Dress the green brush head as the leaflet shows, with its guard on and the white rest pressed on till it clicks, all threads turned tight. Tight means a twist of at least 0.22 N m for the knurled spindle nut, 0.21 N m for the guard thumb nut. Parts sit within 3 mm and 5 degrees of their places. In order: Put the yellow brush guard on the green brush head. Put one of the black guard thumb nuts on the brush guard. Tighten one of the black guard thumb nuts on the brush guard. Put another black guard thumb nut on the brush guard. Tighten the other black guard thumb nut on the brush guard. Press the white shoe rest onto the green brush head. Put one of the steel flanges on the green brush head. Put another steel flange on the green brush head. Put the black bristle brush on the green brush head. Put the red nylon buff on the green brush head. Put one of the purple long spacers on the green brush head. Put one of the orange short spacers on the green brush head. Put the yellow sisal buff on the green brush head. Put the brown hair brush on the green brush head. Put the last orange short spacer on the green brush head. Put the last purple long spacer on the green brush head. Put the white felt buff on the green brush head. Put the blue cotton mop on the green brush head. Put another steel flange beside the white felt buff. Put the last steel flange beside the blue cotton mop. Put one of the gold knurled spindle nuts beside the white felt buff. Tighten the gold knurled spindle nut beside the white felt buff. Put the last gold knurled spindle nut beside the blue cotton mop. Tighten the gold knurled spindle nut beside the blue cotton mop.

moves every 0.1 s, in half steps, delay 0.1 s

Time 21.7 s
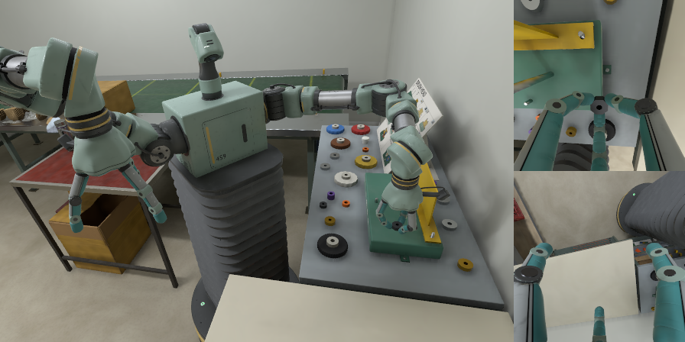C533 R432585358500600500583500555142t500418647i571541647m429541647e374534399 L583656405506600507528505404020t500518646i516492646m483490646e587590471

L609494507500476497500
L591508534500482497500
L565514543500488497500
L539512537500492497500i485506492m515510491
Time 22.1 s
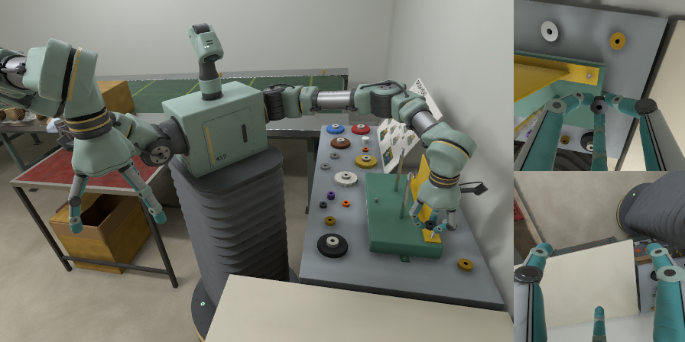C533 R431585358500600500583500555142t500418647i571541647m429541647e374534399 L601654403506599508542505410021t500518646i516492646m483490646e586589468

L519508524
L509504515
hold
hold
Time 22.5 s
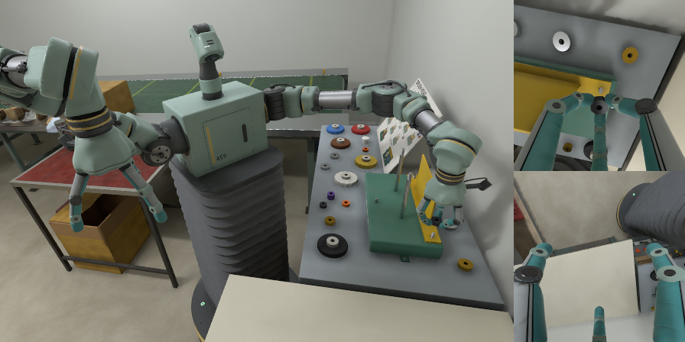C533 R432585358500600500583500555142t500418647i571541647m429541647e374534399 L607656408507599508546504411021t500518646i515491646m482491646e588591472

Li486507493m517509490
hold
hold
hold
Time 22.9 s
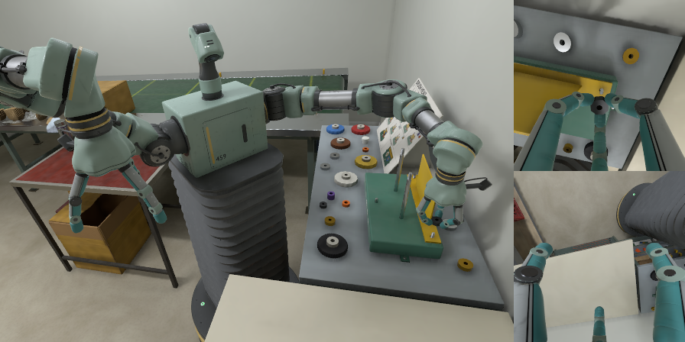C533 R432585358500600500583500555142t500418647i571541647m429541647e374534399 L607656408507599508546504411020t500518646i515491646m482491646e588591473

hold
L500512503499498502500
L500524503
L500534503
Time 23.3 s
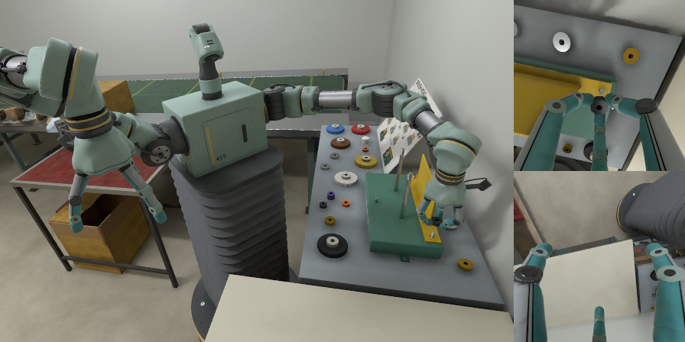C533 R432585358500600500583500555142t500418647i571541647m429541647e374534399 L607657408506599508546504411021t500518646i515491646m483491646e588591473

L499532502
L499526502
L499518502
L499512502
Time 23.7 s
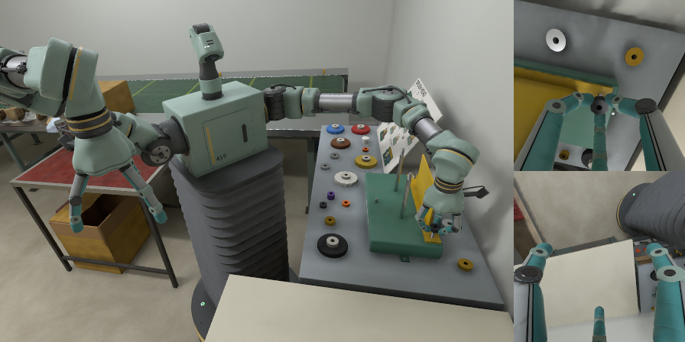C533 R432585358500600500583500555142t500418647i571541647m429541647e374534399 L607663408506599508546504411021t500518646i515491646m483491646e588595472

L499510502
L499508502
L497510503
L497510503
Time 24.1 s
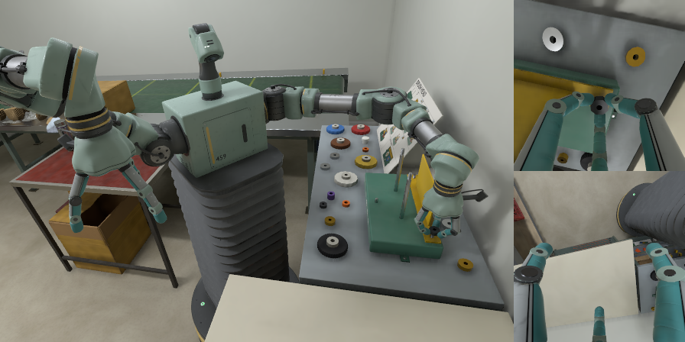C533 R432585358500600500583500555142t500418647i571541647m429541647e374534399 L607665408506599508546504412021t500518646i515491646m483491646e588596472

L499510504
hold
hold
hold
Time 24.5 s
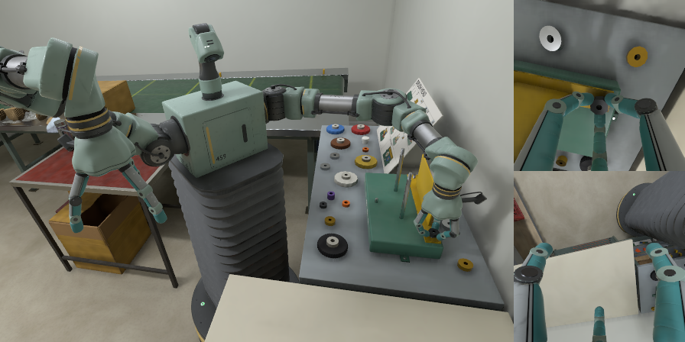C533 R432585358500600500583500555142t500418647i571541647m429541647e374534399 L607667408506600508546504411021t500518646i515491646m483491646e588597472

L499498502503542503500i486507493m517508491
L499498502505582507500
L497498500506612508500
L499498502508618509500
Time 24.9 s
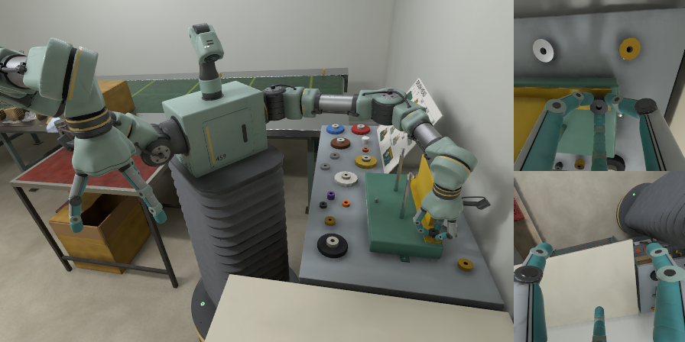C533 R432585358500600500583500555142t500418647i571541647m429541647e374534399 L607667408506600508518507402021t500518645i516491646m483490646e588597472

L497498503508620509500
L497498503508620509500
L497498503508622509500
L497498503508614509500
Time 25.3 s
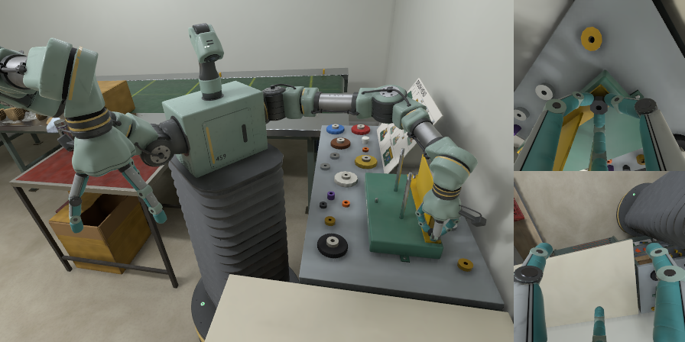C533 R432585358500600500583500555142t500418647i571541647m429541647e374534399 L607667408506599508448510415021t500517645i516491646m483490646e588595471

L497498503505580507500
hold
L499498504502512501500
hold
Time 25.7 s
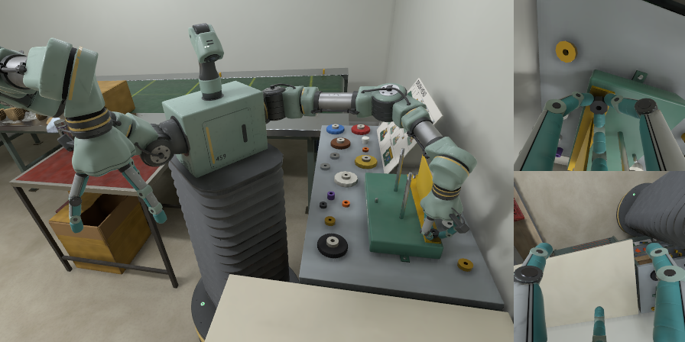C533 R432585358500600500583500555142t500418647i571541647m429541647e374534399 L607667408506600508416509446021t500517645i515490646m483490646e587593471

hold
L499492504t500493497i489506495m513507493
L497484503t500498499i496502498m505502498
L490466502500494500500t500501500i501500500m499500500
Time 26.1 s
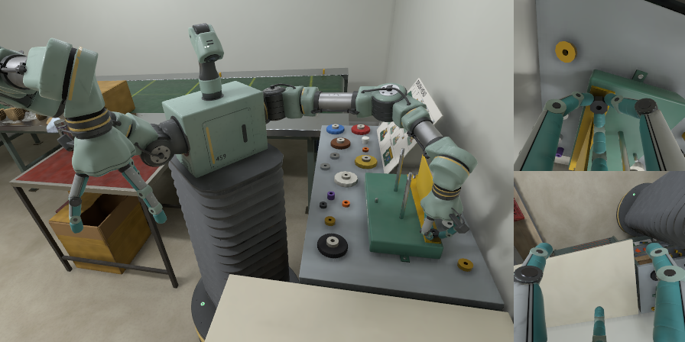C533 R432585358500600500583500555142t500418647i571541647m429541647e374534399 L607667408506599508416510447021t500518645i516491646m483490646e587593471

L479452503497484500500t500502500i502499500m498499500
L456448503494466501500t500503500i502498500m497498500
L438462503492448501500t500508500i507495500m493496500
L423476502490434502500t500516501i514492500m487492500
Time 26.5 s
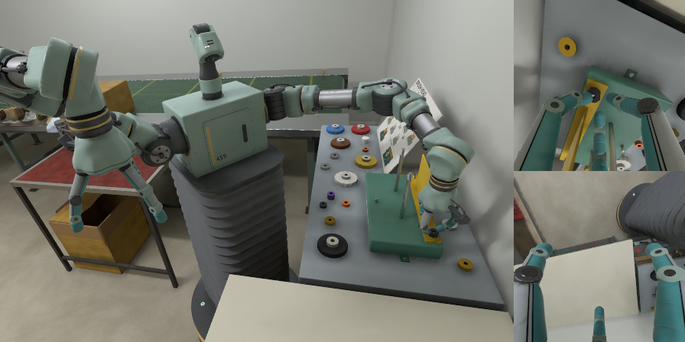C533 R432585358500600500583500555142t500418647i571541647m429541647e374534399 L602660408505600507424508436027t500521646i518489647m480489646e588589473

L418488499489430504500t500523501i520489500m481489500
L418512502491432505500t500526501i523487500m477487500
L425536503491440505500t500527500i524486500m476486500
L446552502493458505500t500525500i523487500m478487500
